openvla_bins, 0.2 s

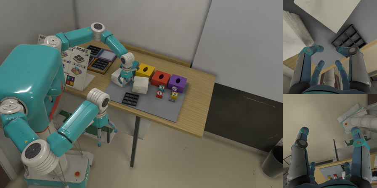R -190 170 1068, -9 71 70, -10 -71 70, 126, tips 0 -73 124, 73 0 123, 0 73 123, -72 0 123. L -110 -73 1627, -10 71 70, 96 24 -11, 47, tips 0 30 123, 30 0 123, 0 -30 123, -30 0 123. Base. Camera 2023, 9 -71 -70

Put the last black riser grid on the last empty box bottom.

128 128 128 128 128 128 254 128 128 128 128 128 128 128 128 128 128 128 128 146 150 108 128 128 128 95 128 128 128 128 128 128 128 128 128 128 128 128 128 128 128
